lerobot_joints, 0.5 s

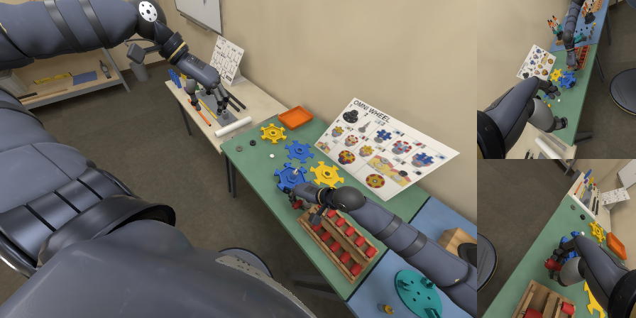R joints 47 41 -77 111 52 -54 5, 422 -67 906, -4 -8 -100, 45 89 -9, 18, tips 15 31 124, 24 64 126, 6 64 125, -10 41 59, -21 40 53. L joints -17 109 23 112 138 -62 -51, 421 299 1230, 0 0 -100, -31 95 -1, 49, tips 15 -15 124, 24 -79 126, 6 -79 125, -10 -41 66, -22 -40 59. Torso joints 821. Base. Camera 114 34 1523, 51 28 -81, 47 -88 0
{"right_j1.pos": 46.9, "right_j2.pos": 41.3, "right_j3.pos": -77.5, "right_j4.pos": 110.9, "right_j5.pos": 51.6, "right_j6.pos": -53.8, "right_j7.pos": 5.3, "right_grip.pos": 19, "right_thumb_x.pos": 14.7, "right_thumb_y.pos": 30.5, "right_thumb_z.pos": 124.3, "right_index_x.pos": 23.7, "right_index_y.pos": 63.5, "right_index_z.pos": 125.6, "right_middle_x.pos": 6.3, "right_middle_y.pos": 64.2, "right_middle_z.pos": 125.4, "right_ring_x.pos": -10.0, "right_ring_y.pos": 40.7, "right_ring_z.pos": 59.1, "right_little_x.pos": -21.5, "right_little_y.pos": 40.2, "right_little_z.pos": 53.5, "left_j1.pos": -16.6, "left_j2.pos": 109.4, "left_j3.pos": 23.1, "left_j4.pos": 111.9, "left_j5.pos": 137.5, "left_j6.pos": -62.5, "left_j7.pos": -51.4, "left_grip.pos": 52, "left_thumb_x.pos": 14.7, "left_thumb_y.pos": -14.7, "left_thumb_z.pos": 124.5, "left_index_x.pos": 24.0, "left_index_y.pos": -79.1, "left_index_z.pos": 125.8, "left_middle_x.pos": 6.0, "left_middle_y.pos": -79.4, "left_middle_z.pos": 125.0, "left_ring_x.pos": -10.1, "left_ring_y.pos": -40.5, "left_ring_z.pos": 66.3, "left_little_x.pos": -21.6, "left_little_y.pos": -39.5, "left_little_z.pos": 59.3, "t1.pos": 821.3, "forward.pos": 0.0, "left.pos": 0.0, "turn_left.pos": 0.0}

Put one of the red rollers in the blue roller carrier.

{"right_j1.pos": 57.6, "right_j2.pos": 18.7, "right_j3.pos": -78.4, "right_j4.pos": 90.3, "right_j5.pos": 57.1, "right_j6.pos": -66.2, "right_j7.pos": 5.6, "right_grip.pos": 3, "right_thumb_x.pos": 15.9, "right_thumb_y.pos": 45.6, "right_thumb_z.pos": 119.8, "right_index_x.pos": 22.6, "right_index_y.pos": 56.3, "right_index_z.pos": 123.5, "right_middle_x.pos": 5.5, "right_middle_y.pos": 56.8, "right_middle_z.pos": 122.6, "right_ring_x.pos": -10.0, "right_ring_y.pos": 42.0, "right_ring_z.pos": 55.7, "right_little_x.pos": -21.7, "right_little_y.pos": 41.8, "right_little_z.pos": 50.4, "left_j1.pos": -16.6, "left_j2.pos": 109.4, "left_j3.pos": 23.2, "left_j4.pos": 111.9, "left_j5.pos": 137.6, "left_j6.pos": -62.5, "left_j7.pos": -51.4, "left_grip.pos": 52, "left_thumb_x.pos": 14.8, "left_thumb_y.pos": -14.9, "left_thumb_z.pos": 124.5, "left_index_x.pos": 24.1, "left_index_y.pos": -78.9, "left_index_z.pos": 125.8, "left_middle_x.pos": 5.9, "left_middle_y.pos": -80.0, "left_middle_z.pos": 124.9, "left_ring_x.pos": -10.1, "left_ring_y.pos": -40.6, "left_ring_z.pos": 66.5, "left_little_x.pos": -21.3, "left_little_y.pos": -39.5, "left_little_z.pos": 58.6, "t1.pos": 820.8, "forward.pos": -0.2, "left.pos": 0.0, "turn_left.pos": 0.0}
